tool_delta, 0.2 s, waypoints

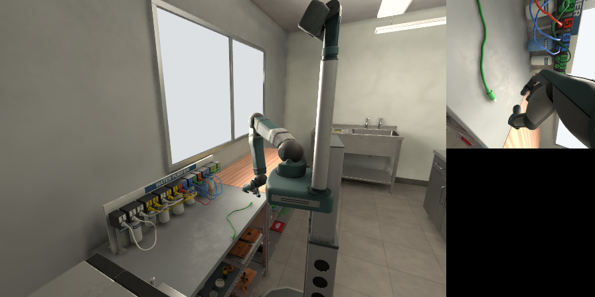R 173 684 1362, 31 78 54, -88 1 48, 16, tips 17 25 106, 17 68 108, 6 43 74. Base. Camera 768, -1 25 97, 100 4 0

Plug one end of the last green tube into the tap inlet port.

R514500518500500500492t501508497i502491496m500500498 B500500500
